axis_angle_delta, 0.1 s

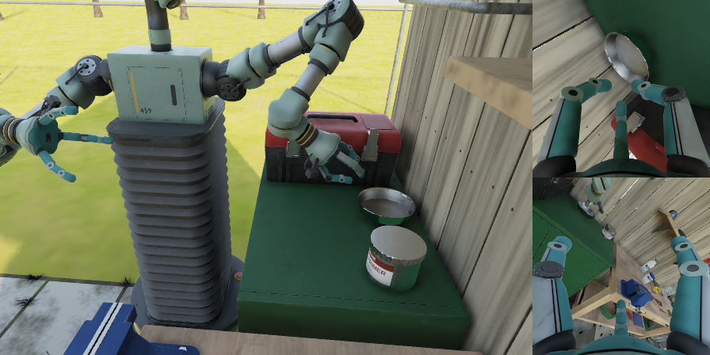R 431 -48 236, 13 99 -7, 94 -10 31, 142, tips 0 -82 147, 71 41 147, -71 41 147. L 293 577 126, -2 80 -60, 1 -60 -80, 33, tips 0 25 147, 21 -12 147, -21 -12 147. Camera 1097 408 543, -87 -7 -48, -8 100 1

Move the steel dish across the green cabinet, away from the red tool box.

right position: 0.0 0.1 -2.5; rotation: 0.34 -0.93 -0.14 0.1
left position: 0.0 0.1 -2.5; gripper: 3.3; thumb: 0.0 0.0 0.0; index: 0.0 0.0 0.0; middle: 0.0 0.0 0.0
